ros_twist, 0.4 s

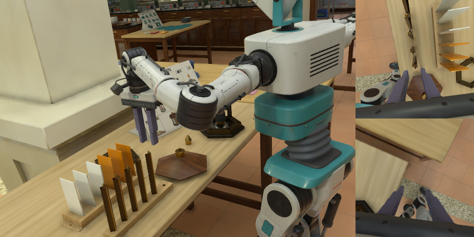R 330 -360 973, 0 0 -100, -85 -53 0, 62. L 231 497 1039, 0 -1 -100, 95 30 -1, 34. Base. Camera -614 1001 1502, 74 -55 -38, -63 -77 -11

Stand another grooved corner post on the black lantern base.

right_twist: {linear: {x: 0.000, y: 0.000, z: 0.000}, angular: {x: 0.00, y: 0.00, z: 0.00}}
right_gripper: {position: 0.062}
left_twist: {linear: {x: -0.008, y: 0.019, z: -0.133}, angular: {x: 0.01, y: 0.00, z: -0.02}}
left_gripper: {position: 0.034}
cmd_vel: {linear: {x: 0.000, y: 0.000}, angular: {z: 0.000}}
